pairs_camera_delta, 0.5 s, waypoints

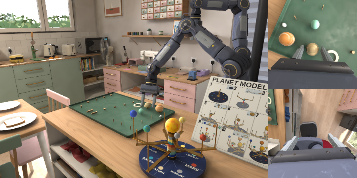R 425 -360 1385, 3 96 29, 48 -27 84, 110. L 85 97 1203, -16 98 -8, -89 -11 44, 60. Base. Camera 1317, -3 -96 -29

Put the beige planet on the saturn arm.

R: position x=+0 y=+0 z=+0 | L: position x=+0 y=+1 z=+0 grip=-22 | base forward=+0 left=+0 turn_left=+0.0
